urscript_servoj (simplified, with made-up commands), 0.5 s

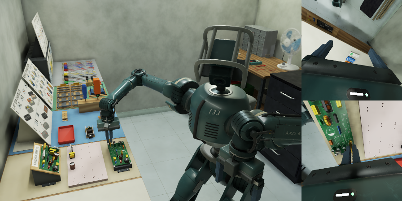R joints 108 83 -117 112 -91 80 -44, 376 -407 65, 0 1 -100, 96 -29 0, 6. L joints -4 121 25 108 125 -97 28, 350 366 317, 0 0 -100, 0 100 0, 110. Torso joints 353. Base. Camera 869 710 865, -51 -75 -43, -83 56 0
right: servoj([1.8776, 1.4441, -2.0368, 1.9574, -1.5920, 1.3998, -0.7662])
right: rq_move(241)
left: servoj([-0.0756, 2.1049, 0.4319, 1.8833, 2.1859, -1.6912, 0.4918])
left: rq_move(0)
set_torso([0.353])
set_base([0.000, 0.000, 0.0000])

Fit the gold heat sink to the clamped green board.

right: servoj([1.8576, 1.4442, -2.0455, 1.9567, -1.6047, 1.3772, -0.7654])
right: rq_move(255)
set_base([0.000, 0.000, 0.0001])
